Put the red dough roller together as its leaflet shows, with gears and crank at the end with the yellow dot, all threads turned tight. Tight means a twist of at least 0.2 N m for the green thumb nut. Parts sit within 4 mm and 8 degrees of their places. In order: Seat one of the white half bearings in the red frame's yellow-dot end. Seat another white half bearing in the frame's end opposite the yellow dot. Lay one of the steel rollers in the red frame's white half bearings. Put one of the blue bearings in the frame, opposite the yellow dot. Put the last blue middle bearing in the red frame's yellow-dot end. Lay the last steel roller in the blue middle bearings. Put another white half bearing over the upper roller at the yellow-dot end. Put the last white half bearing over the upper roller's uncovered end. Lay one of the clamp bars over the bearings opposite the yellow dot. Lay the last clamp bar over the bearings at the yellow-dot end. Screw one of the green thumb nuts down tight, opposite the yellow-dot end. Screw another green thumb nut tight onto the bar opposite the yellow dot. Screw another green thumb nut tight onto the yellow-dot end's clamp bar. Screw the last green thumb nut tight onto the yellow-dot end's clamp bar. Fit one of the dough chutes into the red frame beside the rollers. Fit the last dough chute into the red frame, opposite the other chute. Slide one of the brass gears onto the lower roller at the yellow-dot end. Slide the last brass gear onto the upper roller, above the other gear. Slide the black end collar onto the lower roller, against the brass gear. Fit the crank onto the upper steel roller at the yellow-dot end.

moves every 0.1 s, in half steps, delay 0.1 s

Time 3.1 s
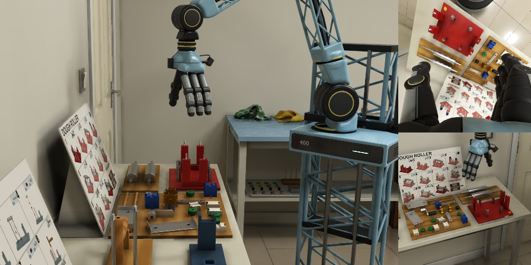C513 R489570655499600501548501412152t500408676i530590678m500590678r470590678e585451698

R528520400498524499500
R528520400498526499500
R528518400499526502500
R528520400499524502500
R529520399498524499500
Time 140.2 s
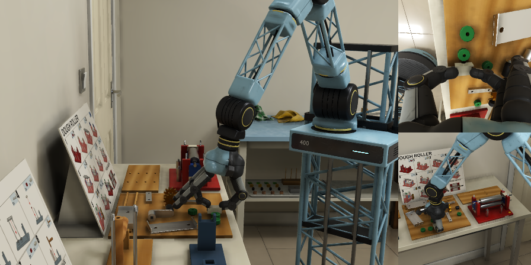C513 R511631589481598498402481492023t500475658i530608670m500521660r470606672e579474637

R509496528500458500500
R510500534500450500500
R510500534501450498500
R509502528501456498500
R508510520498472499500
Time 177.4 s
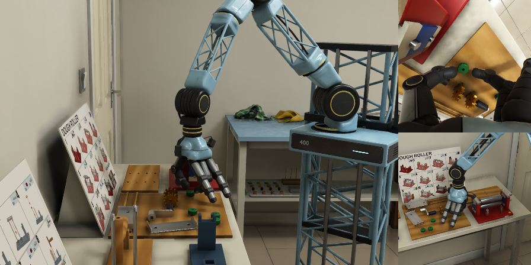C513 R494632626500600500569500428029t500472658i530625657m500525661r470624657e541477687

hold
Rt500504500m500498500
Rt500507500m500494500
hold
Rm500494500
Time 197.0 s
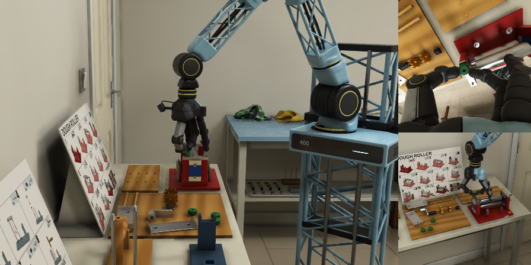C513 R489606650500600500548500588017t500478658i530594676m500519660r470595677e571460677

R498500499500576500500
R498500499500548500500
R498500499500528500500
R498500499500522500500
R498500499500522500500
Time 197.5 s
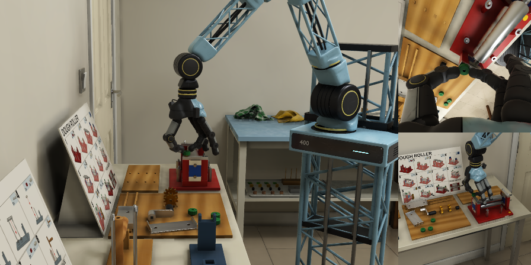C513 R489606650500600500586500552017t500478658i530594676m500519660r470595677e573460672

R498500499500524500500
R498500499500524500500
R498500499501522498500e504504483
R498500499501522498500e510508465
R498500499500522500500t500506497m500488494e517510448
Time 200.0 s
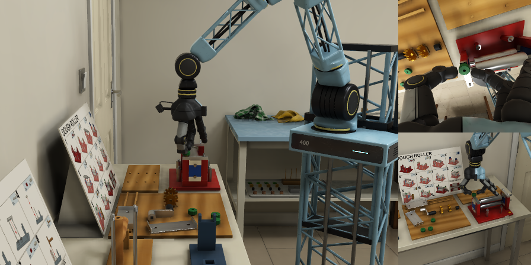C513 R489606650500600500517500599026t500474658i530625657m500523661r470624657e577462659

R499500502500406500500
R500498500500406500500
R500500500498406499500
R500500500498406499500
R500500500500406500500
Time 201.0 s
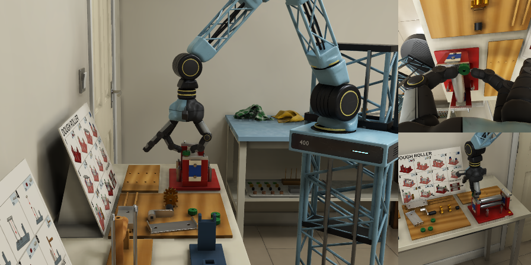C513 R489607650500600500400500500026t500474658i530625657m500523661r470624657e572460675

R500500500498406499500
R500500500500406500500
R501500498500406500500
R501500498500406500500
R502500501500406500500
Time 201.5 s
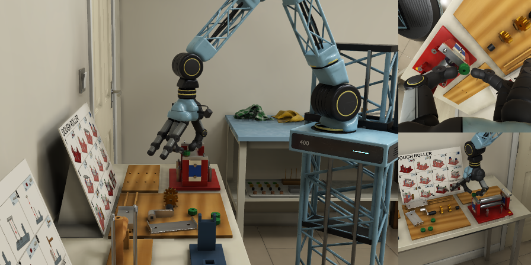C513 R489606650500600500436500423026t500474658i530625657m500523661r470624657e569460681

R502500501500406500500e488502535
R500500500500406500500
R499500502500406500500
R500500500500406500500
R502500501500406500500
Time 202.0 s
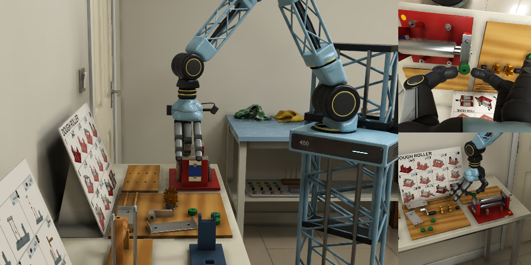C513 R489606650500600500517500402026t500474658i530625657m500523661r470624657e566460689

R502500501500406500500
R500500500500406500500
R500500500500406500500
R500500500498406499500
R502500501500406500500
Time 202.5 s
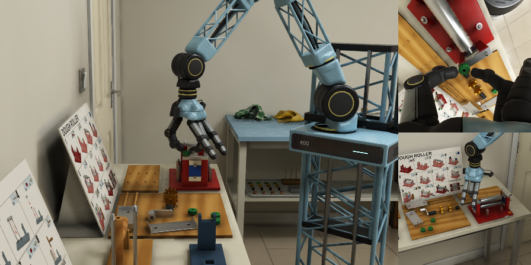C513 R489606650500600500587500450026t500474658i530625657m500523661r470624657e563461696

R500500500500406500500m500499500
R500502500500404500500t500504500m500495500
R499502502500402500500t500505500m500494500
R500500503500410500500t500505500m500494500
R500500500500436500500t500504500m500499500
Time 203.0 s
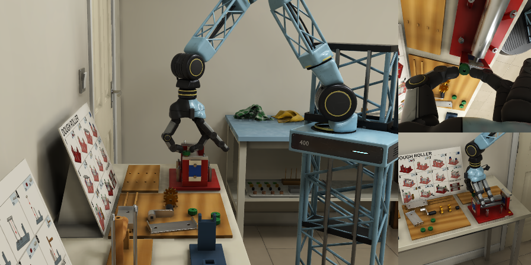C513 R489607650500600500594500535019t500477658i530625657m500519661r470624657e559463705

R500500500500458500500t500501499i500499501m500496498
R500502500500468500500t500503497i500496503m500493496r500497502e480514535
R501502498500476500500t500501498i500495504m500494497r500496504e475518546
Rt500503498i500495504m500493498r500496504
R500500500500508500500t500504498i500492506m500493498r500493506e490508518
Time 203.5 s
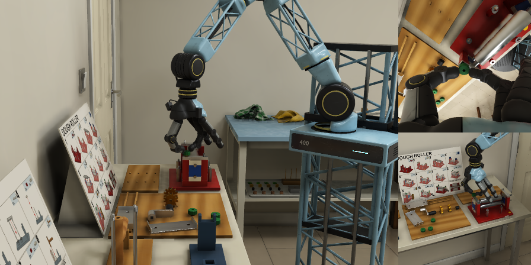C513 R489607650500600500576500565018t500477658i530620660m500519660r470621660e555466713

R500500500500534500500t500505498i500492506m500492497r500495504e494504508
R498502499498562499500t500505497i500492506m500492496e507494483
R498502499500582500500t500506497i500493505m500491496r500499500
R498500499500594500500i500494504m500490496r500499500
R498500499500598500500
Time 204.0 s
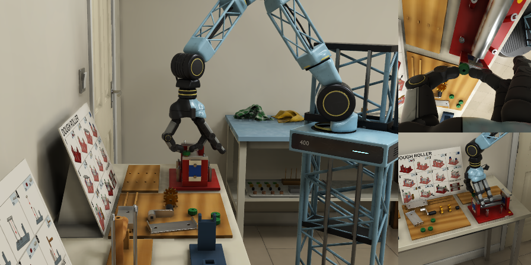C513 R489607650500600500597500524018t500477658i530610669m500518660r470612668e556465712

R500500500500600500500t500507496i500496502m500488495r500502499
R500500500500598500500i500495503m500488494r500503498
R500500500500598500500t500508496i500494503m500487494r500503498
R499500502500598500500t500509495i500494503m500486493r500501499
R499500502500596500500i500495503
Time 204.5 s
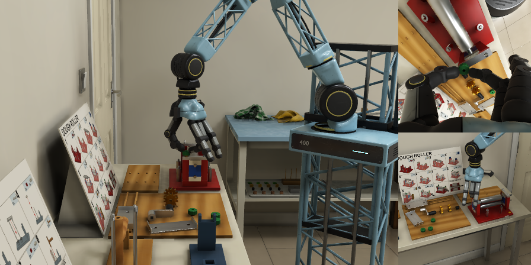C513 R489607650500600500579500439018t500477658i530602673m500518660r470609669e561462702

R499500502502596501500i500495503r500499500
R499500502502596501500
R499500502500596500500
R499500502500596500500
R499500502500596500500
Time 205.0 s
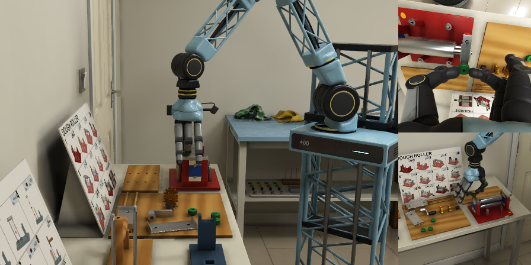C513 R489607650500600500511500401018t500477658i530597676m500519660r470603674e564460693

R499500502500596500500
R499500502500596500500
R499500502500596500500
R502500501500594500500
R502500501500592500500
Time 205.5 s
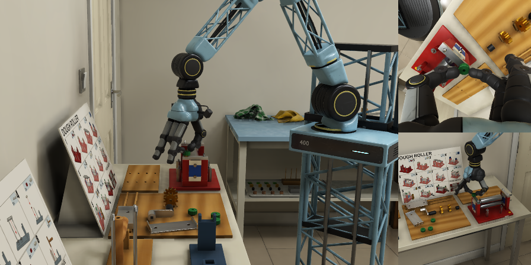C513 R489607650500600500424500435018t500477658i530597676m500518660r470602674e567460686

R502500501500592500500
R502500501501592498500e507500480
R502500501501592498500
R502500501500592500500
R502500501500594500500
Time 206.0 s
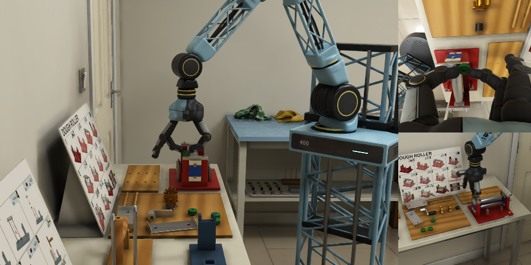C513 R489607650500600500401500513018t500477658i530597676m500518660r470602674e570460680

R500500500500594500500
R500500500500592500500
R501500498500594500500
R501500498500596500500
R501500498501596498500
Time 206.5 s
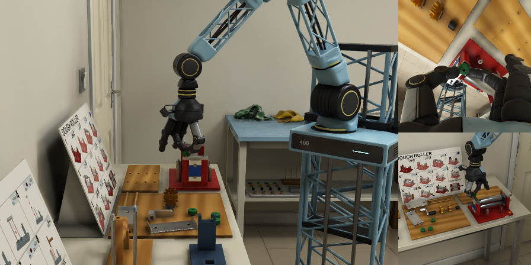C513 R489607651500600500446500584018t500477658i530597676m500518660r470602674e573460673

R500500500501596498500
R500500500500596500500
R501500498500596500500
R500500500500596500500
R498500499500596500500e511506471
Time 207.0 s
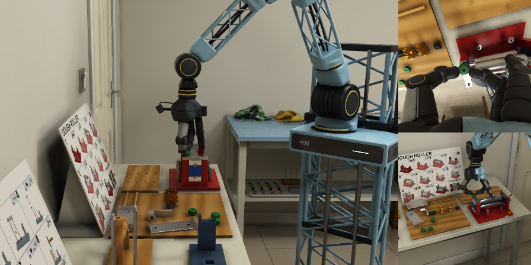C513 R489607651500600499531500595018t500477658i530596676m500518660r470602674e575461665

R498500499502596501500
R498500499501596498500
R498500499501596498500
R498500499500596500500
R500500500502584501500t500505497m500493497r500503498
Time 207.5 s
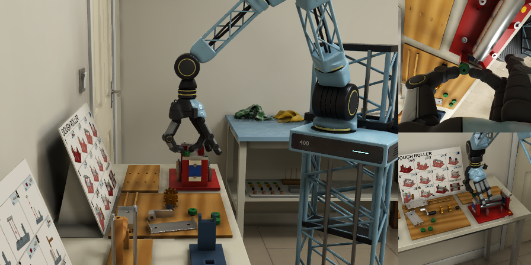C513 R489607650500600500593500536018t500478658i530596676m500519661r470602674e578464656

R499502502500558500500t500499500m500499500r500501500e516522443
R499502502500538500500m500501500e521536417
R500502500500532500500r500501499e524548402
R498502499500520500500t500498500m500501500e518540429
R500500500500508500500t500498500i500502499m500502500
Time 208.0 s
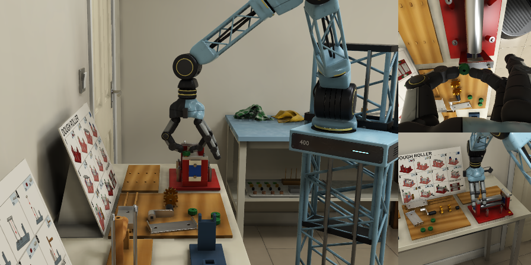C513 R489607650500600499600500490019t500477658i530596676m500519661r470602674e584471638

Rt500496500i500508496m500505500r500507496
Rt500497500i500511494r500510494
Rt500499500i500515491r500514490
R500500500502498501500i500514490m500501500r500513490
R499500502500480500500i500513490e502508487
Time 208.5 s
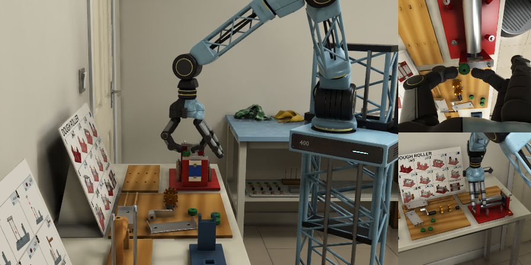C513 R489607650500600499599500489027t500474658i530607670m500524661r470611668e585473635

R500500500500456500500i500511491r500509493
R500502500500430500500i500508493r500508493e490480532
R499500502500412500500i500505496r500505496
R499498502500404500500r500503497
R501500498500402500500
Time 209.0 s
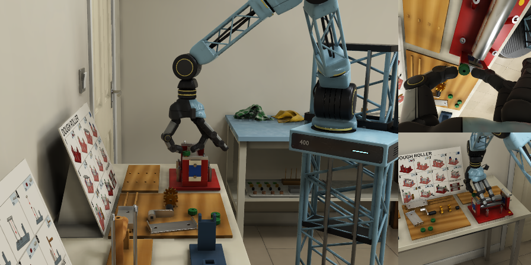C513 R489607651500600500590500543027t500474658i530624657m500524661r470624658e583470639

R500498500500400500500r500502498
R499498502499400502500r500504496
R500500500499402502500
R500500500500402500500
R500498500500402500500
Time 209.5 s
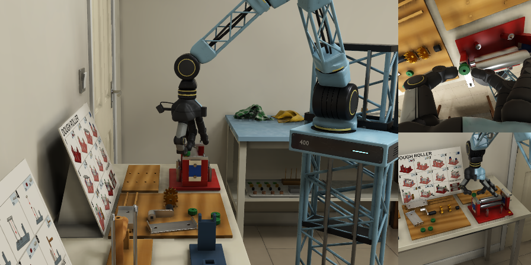C513 R489607650500600500530500596027t500474658i530624657m500524661r470622659e580465652

R498500499500402500500r500503497
R500500500500404500500
R500500500500406500500r500503497
R500498500498406499500
R500498500498406499500
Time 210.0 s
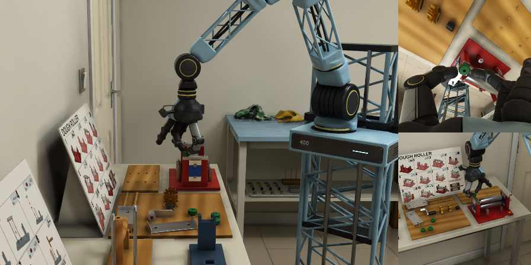C513 R489607650500600500437500578027t500474658i530624657m500524661r470621660e576462661

R500500500500406500500
R500500500499406502500r500503497
R500500500500406500500
R500500500500406500500
R501500498500406500500r500503497
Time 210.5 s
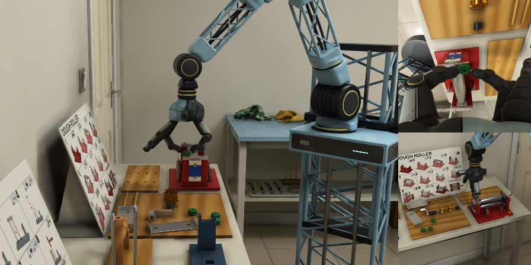C513 R489607650500600500400500502027t500474658i530624657m500524661r470620661e573460670

R500498500500406500500
R500498500500406500500r500503497
R500500500498406499500r500503497
R502500501498406499500r500503497
R502500501500406500500r500507494
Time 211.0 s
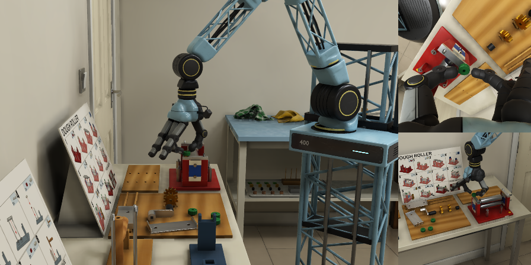C513 R489607650500600500434500425027t500474658i530624657m500524661r470618663e571460677

R500500500500406500500
R501500498500406500500r500508493
R500500500500406500500r500503497
R502500501500406500500
R500500500500406500500
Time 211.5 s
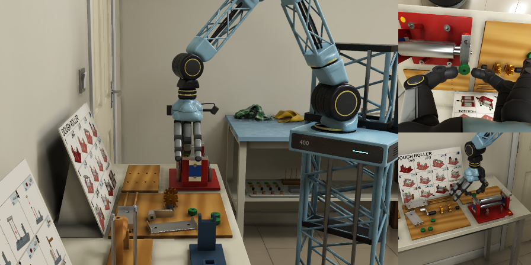C513 R489607650500600500506500400027t500474658i530624657m500524661r470625657e568460684

R500500500500406500500
R500500500500406500500
R502500501500406500500
R500500503500406500500
R500500500500406500500
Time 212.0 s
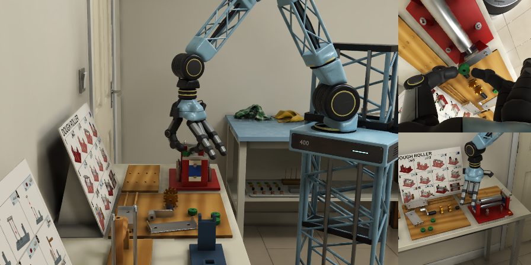C513 R489607650500600500580500441027t500474658i530624657m500524661r470625657e565460691

R500500500500406500500t500503500m500497500
R500500500500406500500t500505500m500494500
R500502503500406500500
R500502500498424499500t500504500m500494500
R500500500498450499500t500499499m500494499
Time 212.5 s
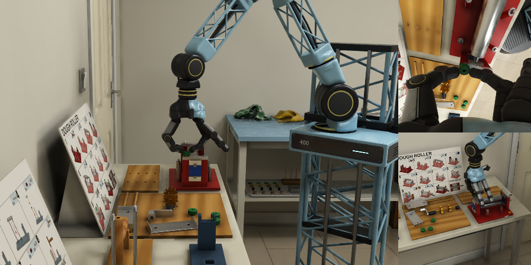C513 R489607650500600500595500531018t500478658i530624657m500519661r470625657e562461698

R500500500500468500500t500502498i500499501m500494497r500498501
R500500500500472500500i500496503r500496504e490506522
R498502499500480500500t500504498i500495504m500494497r500495505e487508530
Ri500494505r500494505
R500500500i500495504m500493497r500497502
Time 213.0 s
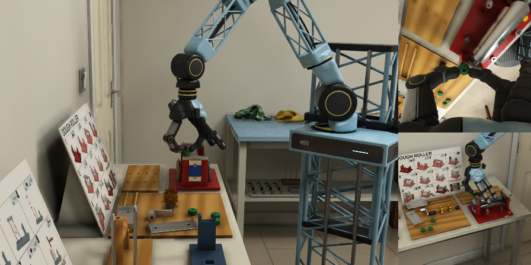C513 R489607650500600500583500555017t500478658i530620660m500518660r470621660e559463704

Rt500504498i500495504m500492496r500499501
Rt500505498i500496503m500491496r500496503
R498500499500516500500i500496503m500490496e494504508
R498500499500540500500t500506497i500496503m500489495r500497502e495502507
R500500500500566500500r500497502
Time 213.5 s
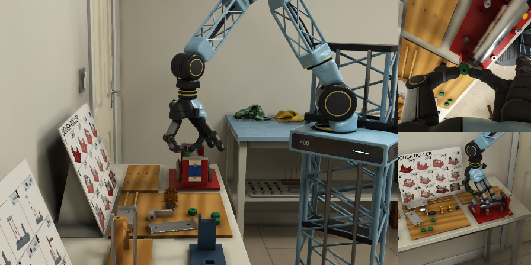C513 R489607650500600500586500552016t500478658i530614665m500518660r470615665e559463705

R500500500500586500500t500507497i500497502m500488494r500496502
R498500499500596500500i500497502m500487493r500495503
R498500499500598500500
R500500500500598500500t500508496i500497502m500485493r500497502
R500500500500596500500
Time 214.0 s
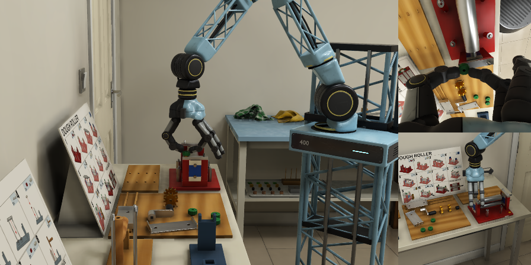C513 R489607650500600500596500471016t500478658i530610669m500518661r470610668e561461699

R500500500500596500500t500509495i500497502m500484491r500497502
R499500502500596500500t500510495i500497502m500483491r500497502
R499500502500596500500m500483490r500496502
R499500502500594500500
R499500502500592500500t500511494i500498501m500481489r500497502
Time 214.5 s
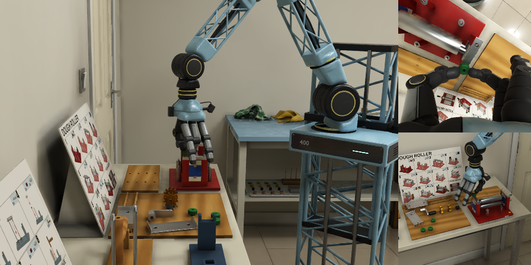C513 R489607650500600500538500407016t500478658i530606671m500518661r470605671e565460691

R499500502500592500500
R500500500500592500500t500512493i500497501m500480488r500497502
R500500500500594500500i500497501m500479487r500497502
R500500500500594500500t500513493i500496502m500478487r500497502
R500500500500592500500
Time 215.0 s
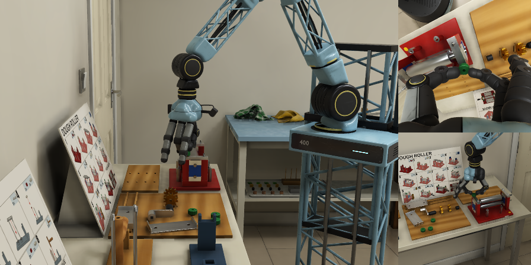C513 R489607650500600500455500411016t500478658i530602673m500518661r470601673e568460684

R500500500500592500500t500514492i500496502m500477486r500498501
R500500500500592500500
R502500501500592500500i500497502m500476485r500498501
R502500501500594500500
R502500501500594500500i500497501r500497501
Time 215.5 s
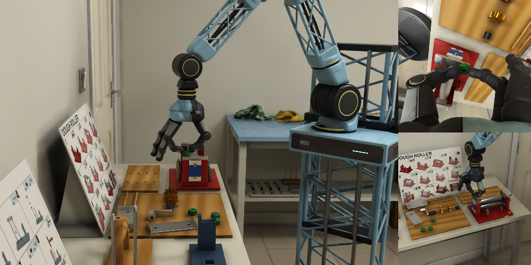C513 R489607650500600500403500475016t500478658i530597675m500518661r470599675e570460677

R500500500500594500500
R500500500500596500500
R500500500500596500500r500498501
R500500500500596500500
R501500498500596500500
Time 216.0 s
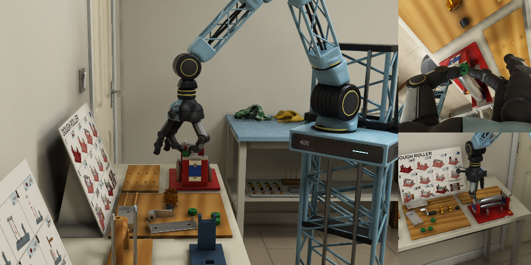C513 R489607650500600500414500551016t500478658i530595676m500517661r470596676e573460670

R501500498502598501500
R501500498502594501500e511506474
R501500498500580500500
R500500500500564500500
R500500500500554500500
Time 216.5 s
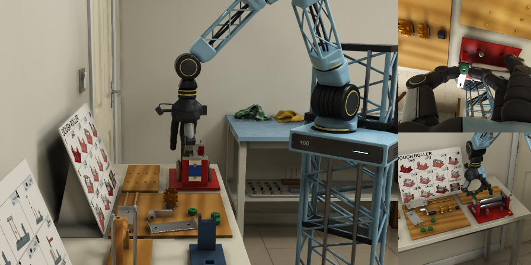C513 R489607651500600499487501599016t500478658i530595676m500517661r470594677e576462664

R500500500500548500500
R498500499501546498500
R498500499501548498500
R498500499502548501500
R500500500502546501500
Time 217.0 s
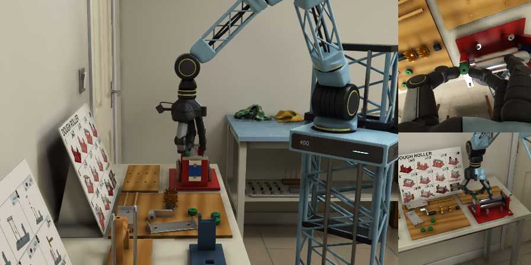C513 R489607650500600500532500595016t500479658i530595676m500518661r470594677e577463659

R498500499500546500500
R498500499500548500500
R500500500500548500500
R498500499501546498500e506512470
R498500499501546498500
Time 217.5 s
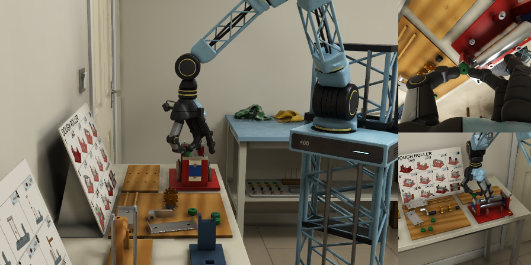C513 R489607650500600499569501572016t500479658i530595676m500518661r470594677e579464654

R498500499500548500500
R500500500500548500500
R500500500500548500500
R500500500500548500500
R500500500500548500500
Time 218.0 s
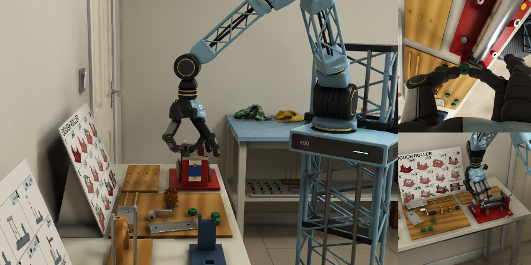C513 R489607650500600499593500537016t500479658i530595676m500518661r470594677e581467647

R499500502501548498500e507518461
R499500502501546498500e512528445
R500500500500534500500e512528448
R500500500500500500500e500500500
hold
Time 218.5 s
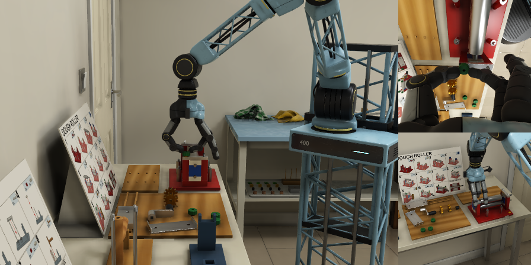C513 R489607650500600500600500504016t500478659i530595676m500518661r470594677e584472637

hold
hold
hold
hold
Rt500507497m500488494
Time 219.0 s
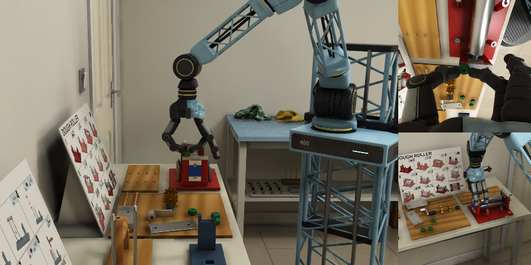C513 R489607650500600500600500508016t500479659i530595676m500518661r470594677e583470640

Rt500499500m500499500
Rm500501500
Rt500499500
Rt500498500m500502500
Rt500497500m500502500
Rt500494500i500504498m500506500r500504498
Rt500496500i500515492r500516491
Ri500517491m500504499r500519489
Rt500500499i500520487r500519488
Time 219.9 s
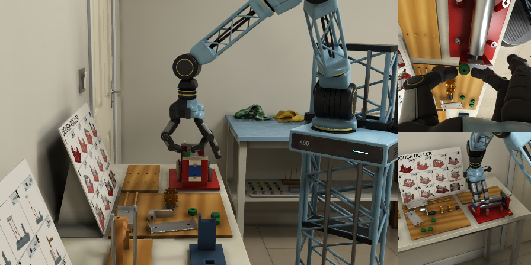C513 R489607650500600500600500509027t500473658i530604672m500523661r470604672e583470640

Ri500516489r500514490
Ri500511491r500511492
R500490500i500506495r500507494e506500495
R500476500e518502485
R501454498500496500500t500499501m500501500r500502498e526496491
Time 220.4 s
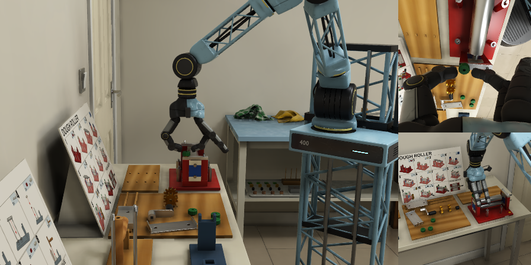C513 R489606650500600500600500508028t500473657i530621660m500524660r470623659e584470639

R501436498500492500500
R504430488500478500500t500499500
R508440474500458500500
R510462461500442500500
R511482456500434500500
